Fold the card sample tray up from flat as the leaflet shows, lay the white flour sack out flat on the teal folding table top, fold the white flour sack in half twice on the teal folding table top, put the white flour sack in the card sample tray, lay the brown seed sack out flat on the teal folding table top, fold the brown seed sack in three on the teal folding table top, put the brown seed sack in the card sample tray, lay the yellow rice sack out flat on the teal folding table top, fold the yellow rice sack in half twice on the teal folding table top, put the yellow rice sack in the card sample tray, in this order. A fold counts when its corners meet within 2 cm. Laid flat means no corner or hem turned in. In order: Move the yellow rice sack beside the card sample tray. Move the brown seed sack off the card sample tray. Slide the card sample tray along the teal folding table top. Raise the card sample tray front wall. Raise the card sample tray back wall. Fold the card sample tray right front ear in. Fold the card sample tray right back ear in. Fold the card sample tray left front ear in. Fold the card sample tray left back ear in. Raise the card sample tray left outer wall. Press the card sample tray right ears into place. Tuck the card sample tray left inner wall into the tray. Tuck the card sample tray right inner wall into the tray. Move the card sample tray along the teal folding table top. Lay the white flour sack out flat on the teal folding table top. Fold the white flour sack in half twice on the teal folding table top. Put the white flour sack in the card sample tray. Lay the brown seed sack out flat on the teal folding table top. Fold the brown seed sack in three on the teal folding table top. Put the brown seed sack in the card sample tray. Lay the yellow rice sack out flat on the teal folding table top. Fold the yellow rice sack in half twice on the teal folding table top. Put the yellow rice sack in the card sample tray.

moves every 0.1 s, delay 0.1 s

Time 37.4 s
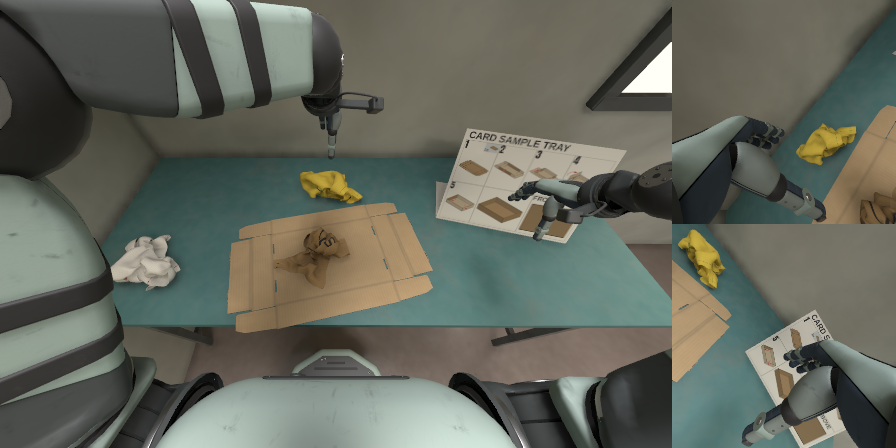C555 R595591321500600500499500600080t513490603i518589604m503590605r489590602e562501254 L492574357500600499499499400081t513510603i518411604m503411605r489410602e454510274 E500555

L465518499500508499500e459506509
L462521496500508499500e454509509
L461524493500508499500e452512507
L463527490501509499500e450516505
L465529487502509499500e449521502
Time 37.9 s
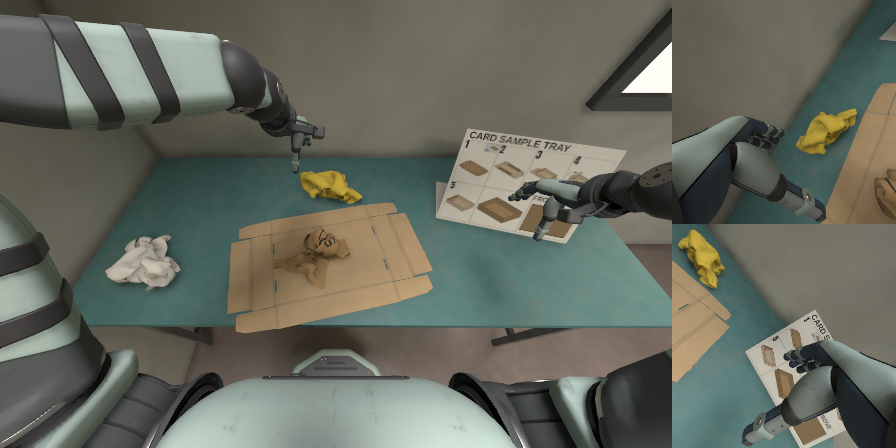C555 R595591321500600500499500600080t513490603i518589604m503590605r489590602e562501254 L474585356501600498484499401081t513510603i518411604m503411605r489410602e430514278 E500555

L468528485503509498500e450524499
L471527482503508498500e452526495
L475526480504508499500e456527493
L479524480505507499500e460528491
L483520481504505499500e466527490
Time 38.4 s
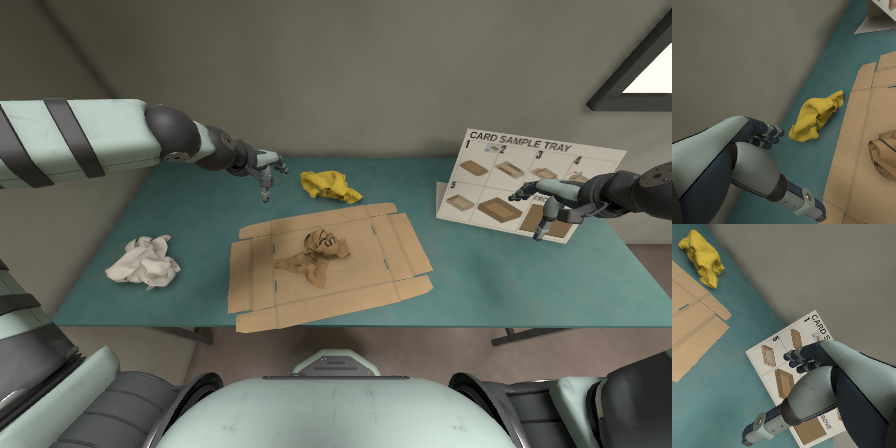C555 R595591321500600500499500600080t513490603i518589604m503590605r489590602e563501253 L457601348504600504468505405081t513510603i518411604m503411605r489410602e403527276 E500555

L486517482504504499500e471525489
L490513483504504500500e477522489
L493510486503503500500e482518491
L495507489502502500500
L497504493502501500500
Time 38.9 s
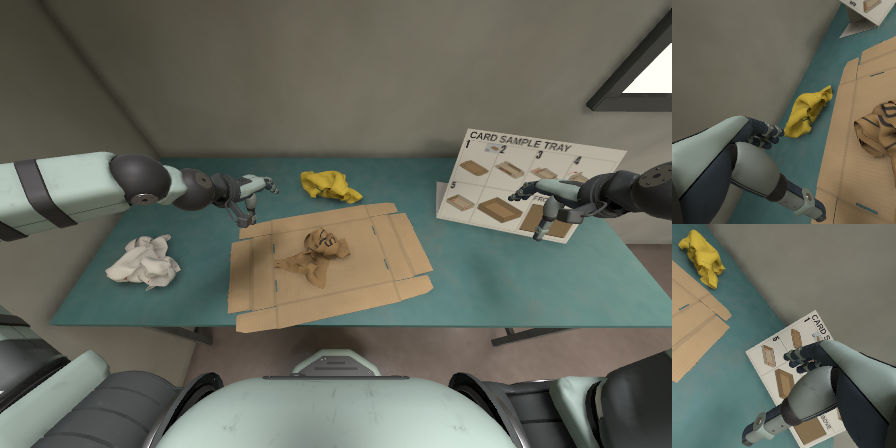C555 R595591321500600500499500600080t513490603i518589604m503590605r489590602e563501254 L451610339505599511460512409081t513510603i518411604m503411605r489410602e388540269 E500555

hold
hold
hold
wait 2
L500499498
hold
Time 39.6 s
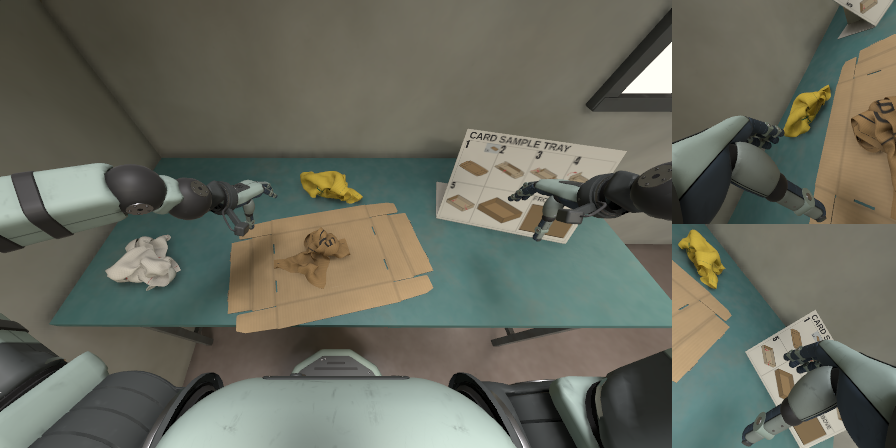C555 R595592321500600500499500600080t513490603i518589604m503590605r489590602e563501254 L450612338505599513459514410081t513510603i518411604m503411605r489410602e386542268 E500555

L500499498
hold
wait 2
R499501500500499500500
R497505503499498500500
R493510507498497499500e505504508
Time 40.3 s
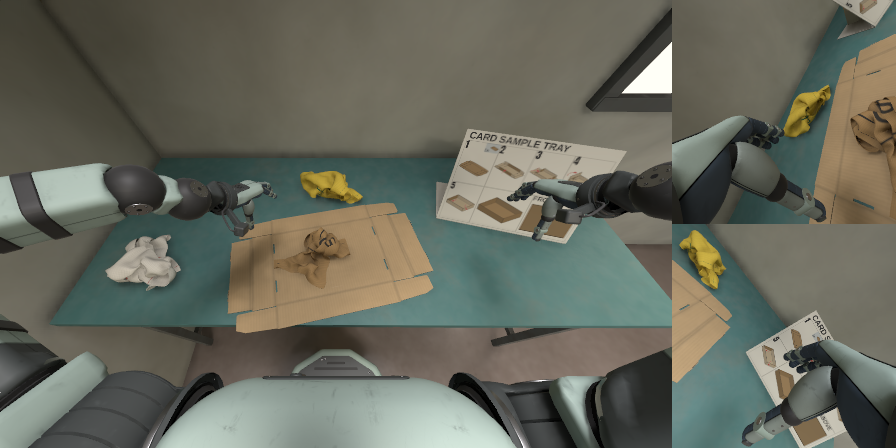C555 R595592321500600500498500600080t513490603i518589604m503590605r489590602e563501254 L450612337505599513459514410081t513510603i518411604m503411605r489410602e386542268 E500555

R489514510498495499500e508505510
R486518513497493499500e510507514 L500499499
R482523515497491499500e512509518
R477526517497490499500e514511520
R472527519498489499500e516512522
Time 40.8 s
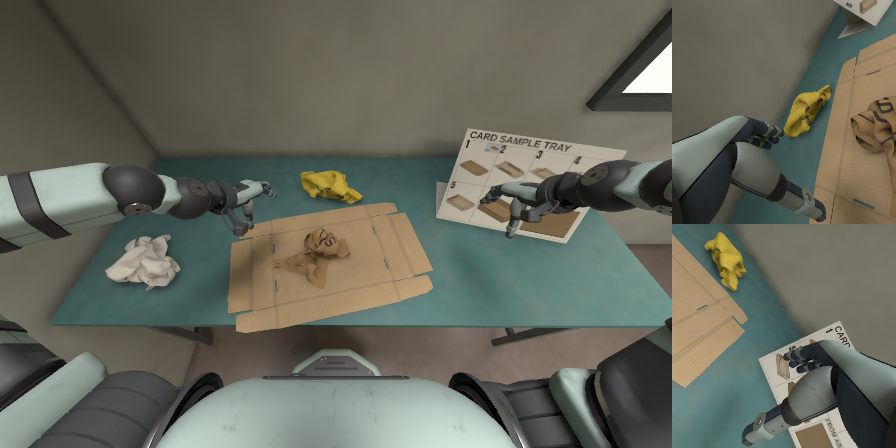C555 R587602328502600495485506599080t513490603i518589604m503590605r489590602e567504261 L450611337505599513459514410081t513510603i518411604m503411605r489410602e386541268 E500555

R467528520498488499500e517515523
R464527520499488500500e518518523
R461525519501488501500e519520523
R459521519503489502500e519522522
R458517519503490502500e519524521
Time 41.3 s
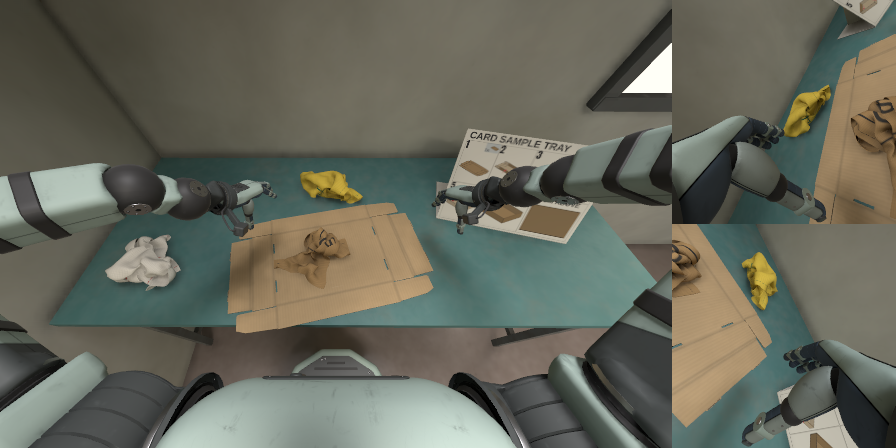C555 R567617340504600494464507593080t513490603i518589604m503590605r489590602e576513272 L450611337505599513459514410081t513510603i518411604m503411605r489410602e386541267 E500555

R459512518504491503500e519525519
R461507518506493503500e519526517
R466501518507495504500e519526514
R470496518507497504500e518526512
R476492517506498504500e517525509
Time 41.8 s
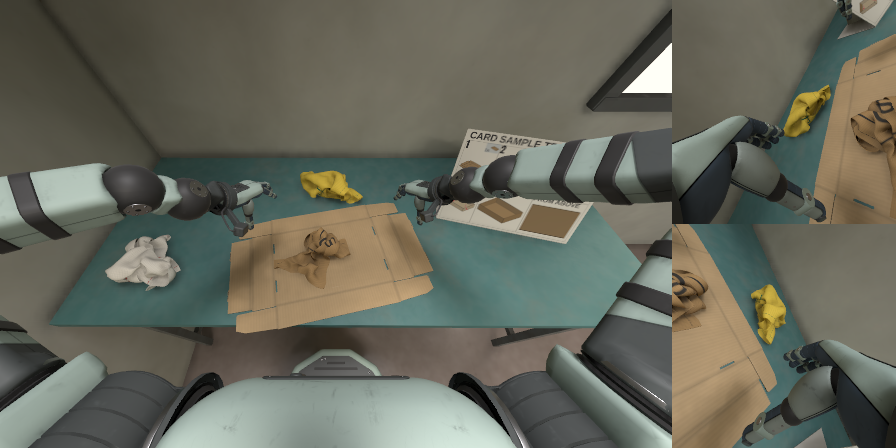C555 R546622351498600503452496588080t513490603i518589604m503590605r489590602e587526282 L450611337505599513459514410081t513510603i518411604m503411605r489410602e386541267 E500555

R482489516506499504500e516524507
R488487515506501503500e514522505
R493487513506502502500e512519503
R497488511505502502500e511517502
R500488510504502502500e509515502
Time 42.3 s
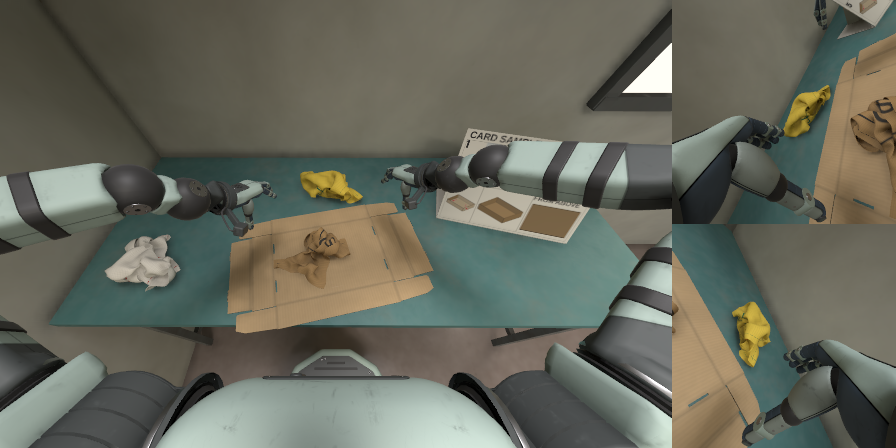C555 R539615360493599514454485587080t513490603i518589604m503590605r489590602e595538285 L450611337505599513459514410081t513510603i518411604m503411605r489410602e386541267 E500555

R501490508504503502500e507512501
R502492505e505509501
R502495503502501501500e503506501
R501497501e501503501
hold
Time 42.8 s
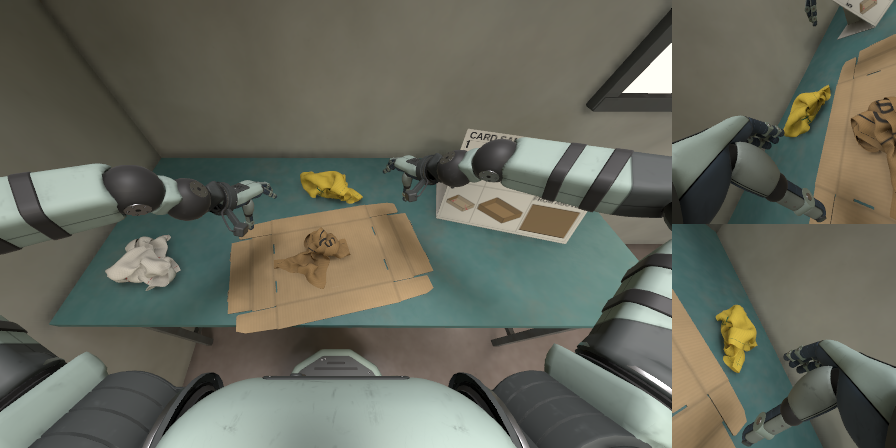C555 R540612364491598519457479588080t513490603i518589604m503590605r489590602e599543285 L450612337505599513459514410081t513510603i518411604m503411605r489410602e386541267 E500555

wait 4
R500499498
hold
R501499498
hold
hold
R485509510502501501500t500501500i500499500m500499500r500499500 L512509499t500499500i500501500m500501500r500502500
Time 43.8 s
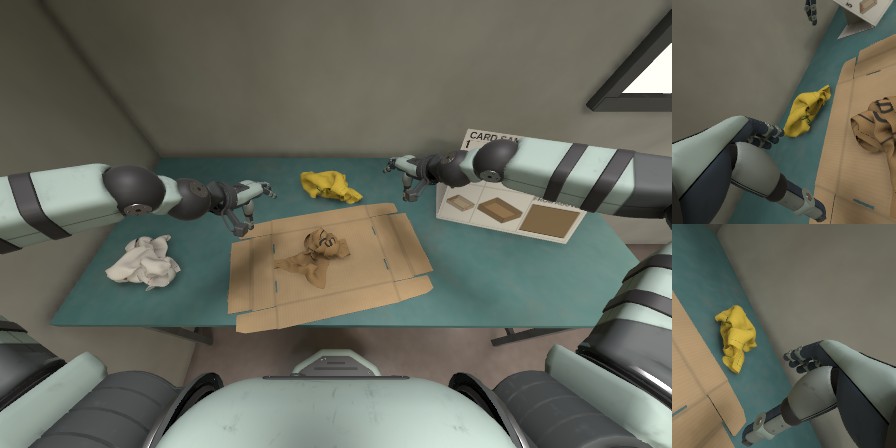C555 R540612363491598519457479588080t513490603i518589604m503590605r489590602e600543284 L450612337505599513459514410081t513510603i518411604m503411605r489410602e386541267 E500555

R471519522504501502500t500504501i500496501m500495500r500495500 L524519500499500500500t500496501i500504501m500505500r500505500
R466524528505500502500t500504501i500495501 L529524502t500496501i500505501r500505500
R466524529505500502500t500506501i500493501m500495500r500495500 L529524502499500500500t500493501i500507501m500505500r500505500
R466522526505501503500t500505500i500495500m500495500r500495500 L529522500499501500500i500505500m500505500r500505500
R466521525506501503500t500512502i500495501m500497500 L529521498t500488502i500505501m500503500
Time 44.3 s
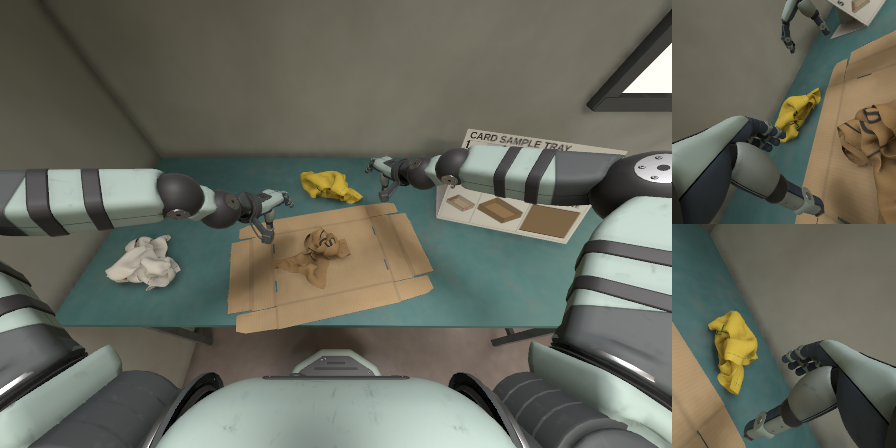C555 R526621375489596525459473587077t513494604i518583605m503585605r490585602e587549296 L461621338505599511459512409077t513506604i518417605m503415605r490416602e396540279 E500555

R467521525506501503500t500501500i500500499m500499500r500499500 L529521498499500500500t499500500i500500499m500501500r500501500e526510527
R466523526505500503500t500499500i500501500m500499500r500499500 L529523499t500496500i500503500m500502500
R466523527505500502500 L528523501t500487500i500508500m500505500
R467522527506501502500 L528522501499500500500t500502499i500499500m500501500
R470521523506501503500 L524522500i500496500
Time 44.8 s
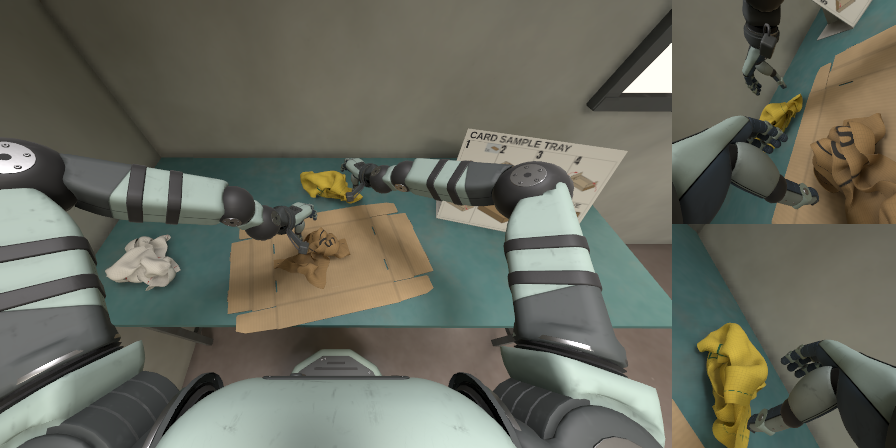C555 R507634390485593533461463584070t513499605i518581605m503581605r490581602e567563307 L477634338505599509459510410061t513496605i518424606m503420605r490418602e411545294 E500555

R475522519505501502500 L520522499
R485523511503500501500 L513523499500500501500
R495523503 L506523499t500502500
R500523500 L502523499
R500523499 L501524499
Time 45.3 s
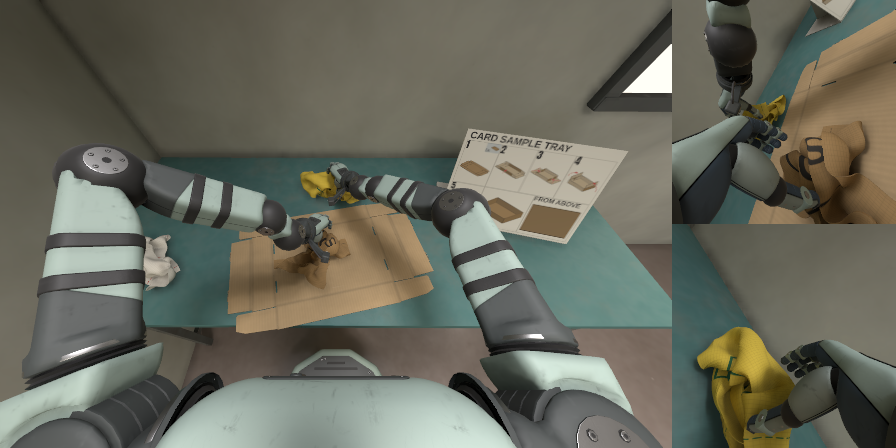C555 R496647399482590539463457582070t513498605i518581606m503581605r490581602e551580309 L486647339504600508459509409069t512501604i518420606m503420605r490418602e423553302 E500555

R500524498 L500525499
R500522498t500506501i500497501m500498500r500496500 L500522499e501521504
R501514498t500512501i500494501m500496500r500495500 L500513499r500501500
Rt500514501i500493501m500496500
R501501498m500497500
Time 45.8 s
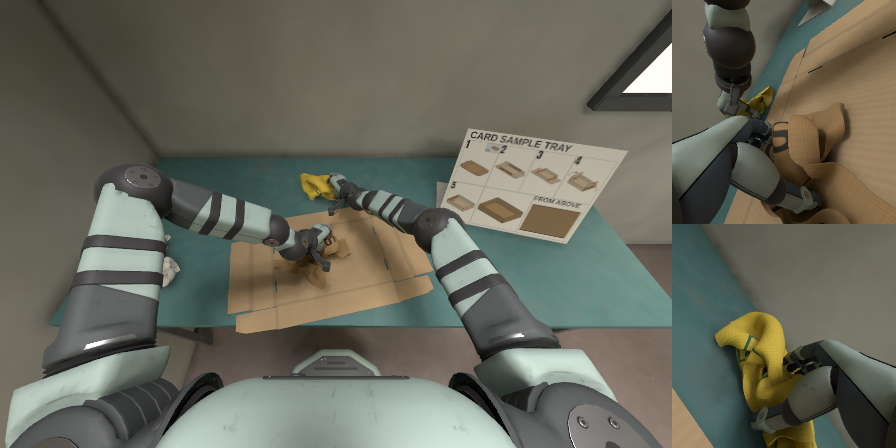C555 R496658399482590540462457582063t513503606i518578606m503579605r490577602e546590307 L486658339504600508459509409070t512502605i518420606m503420605r490418602e424562304 E500555

Rt500503500i500498500m500498500r500498500
Rt500497499i500500499r500497500
Rt500495499i500501499
Rm500499500r500497500 Li500499500
Rt500511499i500492500m500494500r500496500 Lt500496500i500503500m500504500r500504500
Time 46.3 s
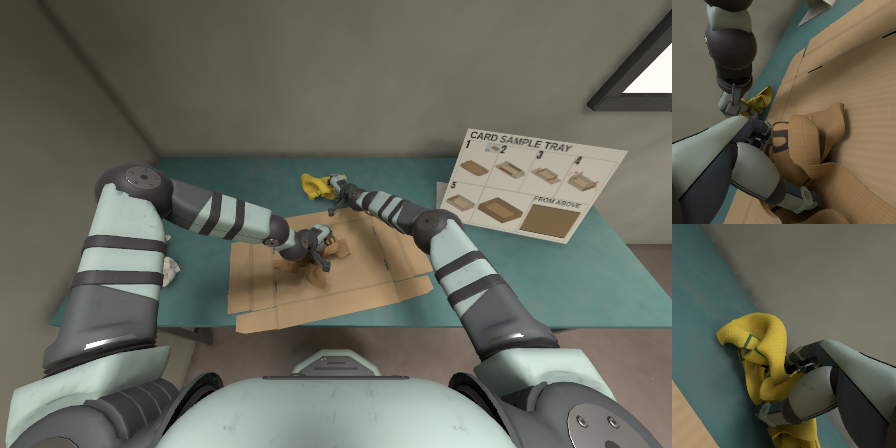C555 R496658399482590540462457582054t513509605i518574606m503576605r490574602e546590307 L486658339504600508459509409070t512502605i518420606m503420605r490419602e424562304 E500555

Rt502529494i500482499m500489499 Lt500495500i500504500m500505500r500505500
Rt504543485i499473495m500484497r500496500 Lm500505500r500505500
Rt504538481i499472492m500480496r500494500 Lt500496500i500504500m500505500r500505500
Rt503525485i500477491m500482496r500491500 Lt500496500i500504500m500505500r500505500
Rt503516490i500479492m500487497r500490500 Lt500496500i500504500m500505500r500505500
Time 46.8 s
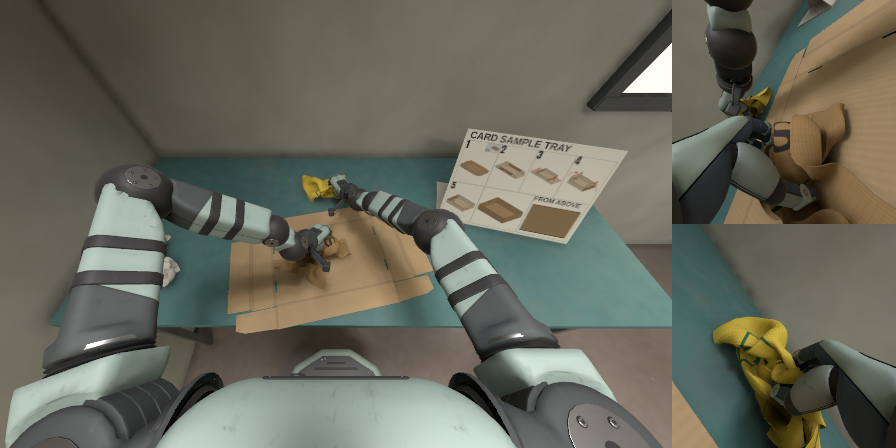C555 R496658399482590540462456582002t515542597i517555604m503559603r490568602e546590307 L486658339504600508459509409060t512497605i518424606m504425605r490424602e424562304 E500555

Rt502517491i499478492m500490498r500489500 L500500499t500496500i500504500m500505500r500505500
Rt502518489i498477491m501489497r500489500 Lt500496500i500504500m500505500r500505500
Rt503519488i500476490m501489497r500491500 Lt500496500i500504500m500505500r500505500
Rt504521487i502475490m501488496r500493500 Lt500496500i500504500m500505500r500505500
Ri502475489 Lt500496500i500505500m500505500r500505500
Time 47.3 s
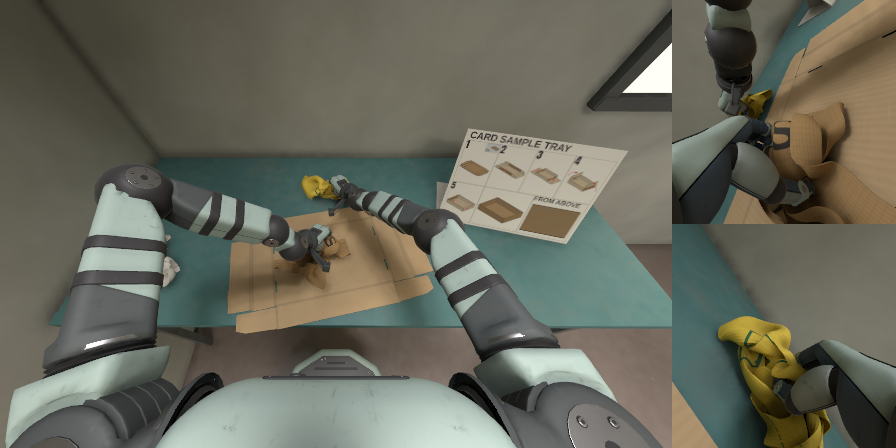C555 R496658399482590540462456582000t514542598i514554604m503551603r490552602e546590307 L486658339504600508459509409048t512491605i518430606m504433605r490432602e424562304 E500555

Rt503522486m501489496 Lt500496500i500505500m500505500r500505500
Rt503523485i501474488m501488495r500497499 Lt500496500i500505500m500505500r500505500
Rm500487494 Lt500496500i500506500m500505500r500505500
Rt502524484i499473488r500496499 Lt500495500i500506500m500506500r500505500
Lt500495500i500506500m500506500r500505500
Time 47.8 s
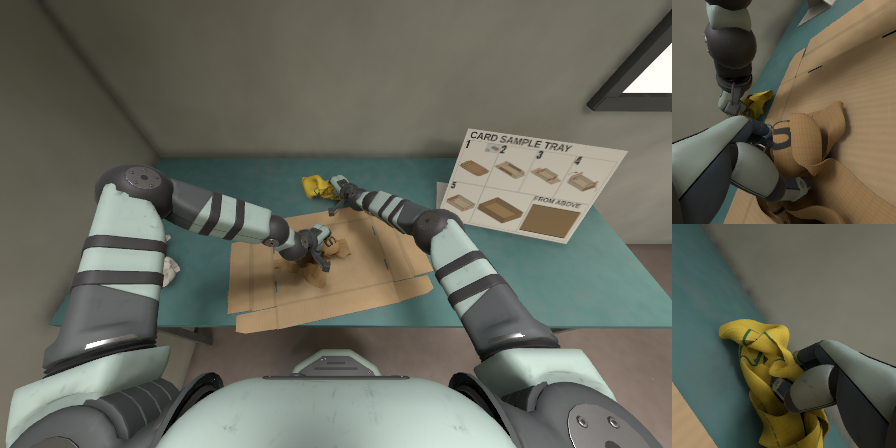C555 R496658399482590540463457582000t517542598i518554605m504550605r489548603e546590307 L486658339504600508459509409036t512487605i517438606m504440606r490439602e424562304 E500555

Ri499472487m501487494 Lt500495500i500506500m500506500r500505500
Lt500495500i500506500m500506500r500505500
Rt502525483 Lt500494500i500506500m500506500r500505500
Rr500498500 Lt500494500i500507500m500506500r500505500
Lt500493499i500507499m500507499r500506500
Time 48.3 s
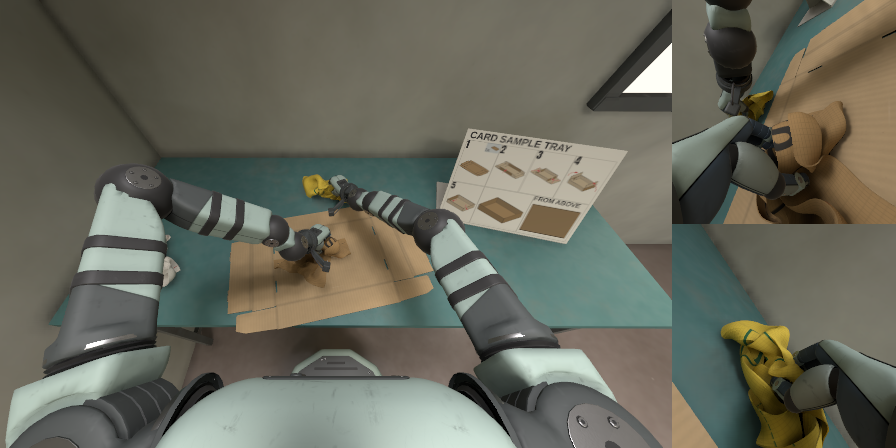C555 R496658399482590540462457582000t517542599i517554606m504549605r489547602e546590307 L486658339504600508459509409022t513482605i517447606m504448606r490446602e424562304 E500555

Lt500492499i500507499m500507499r500506500
Ri499471486 Lt500492499i500507500m500507499r500506499
Lt500497499m500507499r500507499
Li500507499m500507499r500506499
Li500507498m500508499r500506500
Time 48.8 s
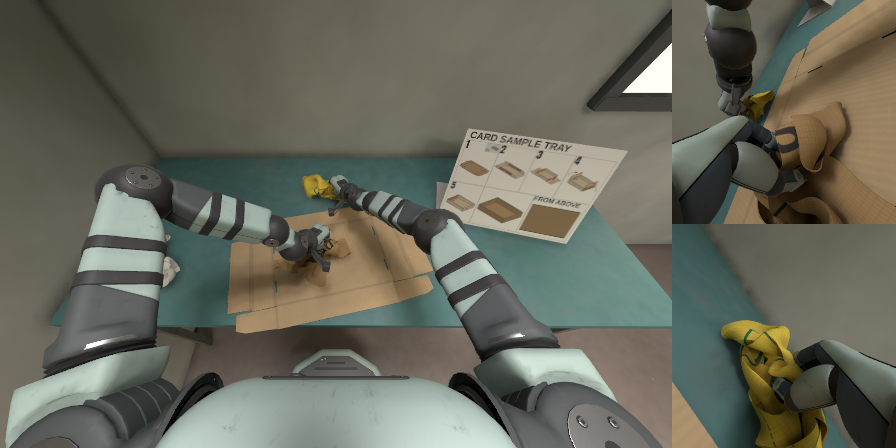C555 R496658399482590540462457582000t517542599i517554606m504549605r489546603e546590307 L486658339504600508459509409013t513480605i518455606m503454607r489453603e424562304 E500555

Lt500485496i499508497m500504497r500507500
Lt502467489i498516493m501508495
Lt505454477i497523487m502512492
Lt505456475i497524485m501511493
Lt505457474i497525484m501511493
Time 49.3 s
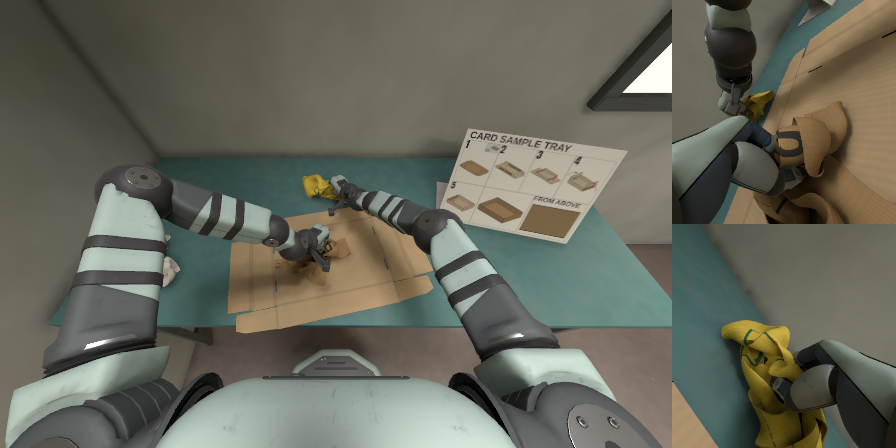C555 R496658399482590540462457582000t517542599i517554606m504549605r489546603e546590307 L486658339503600508459509409003t514475604i517460605m503461604r489459603e424562304 E500555

Lt506457474m501512493
Lm501513493
Lt505457473i496526483r503509495
Lt505456473m501514492
R503487498500501500500 L498487500500499499500
R507468497e520474506 L493468502501498499500t505456473r501505497
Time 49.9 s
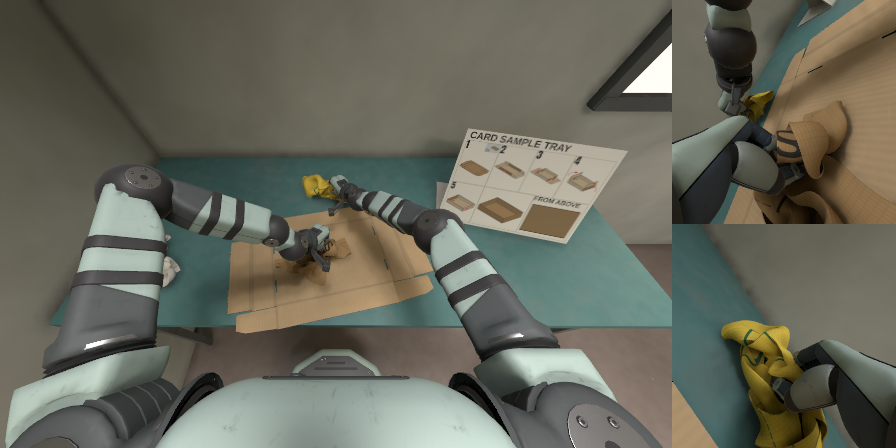C555 R496658399482590540462457582000t517542599i517554606m504549605r489546603e546590307 L486658339504600508458509409001t514474604i518459605m503461605r490461602e424562304 E500555

R509454496500502500500m500487493e526464505 L491455504502497499500m502514491
R510450495 L491451504502496499500
R509451495500501500500 L491452502502496500500r500503498
R509452496500502500500 L491452503502496500500
R509453496 L490453504502496500500e490473483
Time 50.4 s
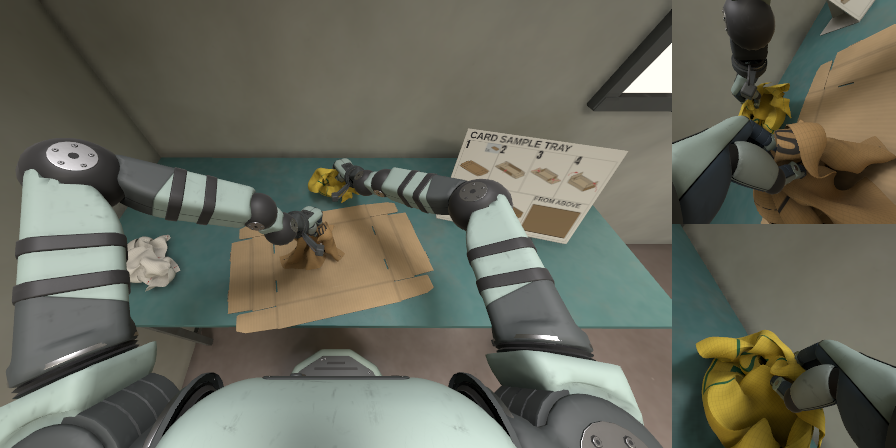C555 R500636397483590540465457583000t517542599i517554606m505549605r489546603e558571309 L481636341505599511464512407001t515474604i518459605m503462605r491463601e418546298 E500555

R509452496500501500500 L490452504502496500500e489475482
R509452496500501500500 L491452503501496500500r501504498
R508452496500502500500 L491453503501496499500
R509453496e507477493 L491453503502497499500
R509453496500501499500e507479492 L490453504502497500500
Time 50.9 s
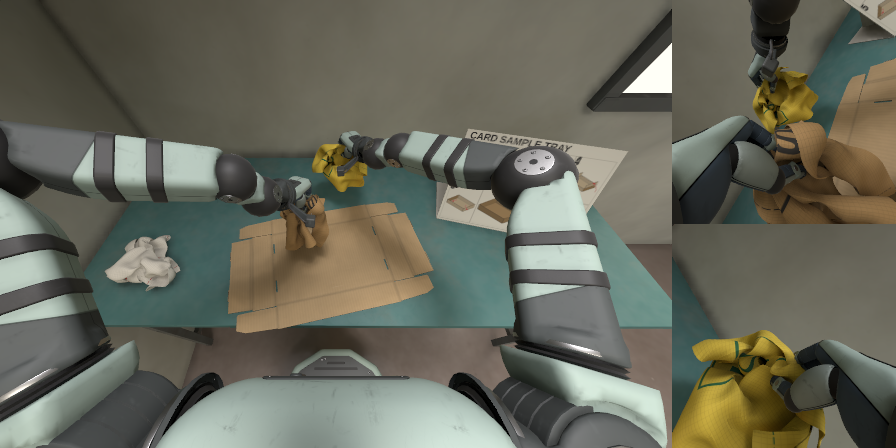C555 R505611396484590541468456584000t517542599i517554606m505549605r489546603e565553306 L476611344505599515471516405001t515474604i518459605m503462605r490463601e412532287 E500555

R507465497500501499500 L493464503502497500500
R503484498500501500500 L497484500
hold
hold
hold
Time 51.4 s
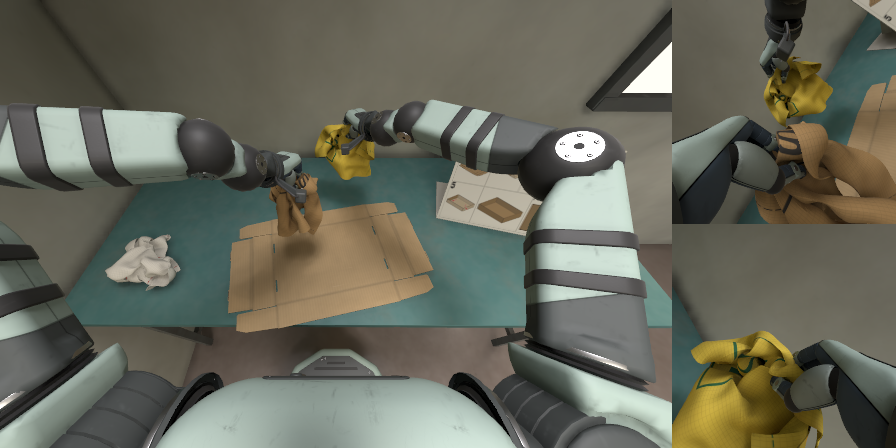C555 R508596395485590541469457585000t517542599i517554606m505549605r489546603e568546303 L473596345505598517475518405001t515474604i518459605m503462605r490463601e410526281 E500555

hold
R500498497
L501499498
L501499498
hold
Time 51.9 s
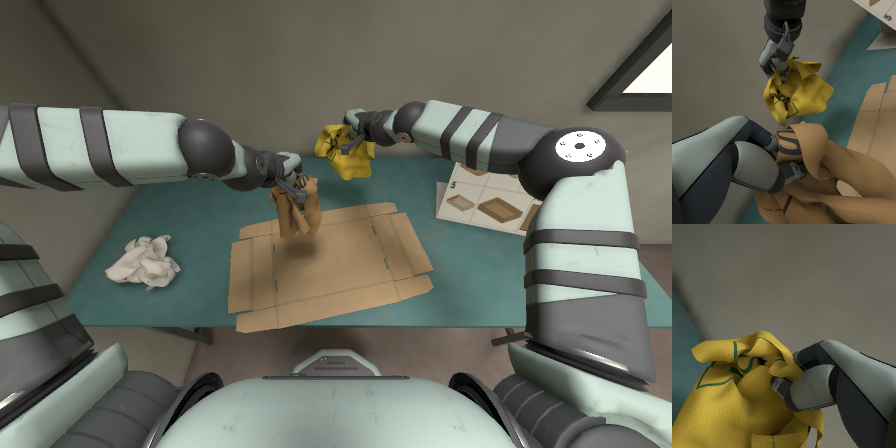C555 R507596395485590541469457585000t517542599i517554606m505549605r489546603e568546303 L473596345505598517475518405001t515474604i518459605m503462605r490463601e410526280 E500555

hold
R500499498
hold
hold
hold
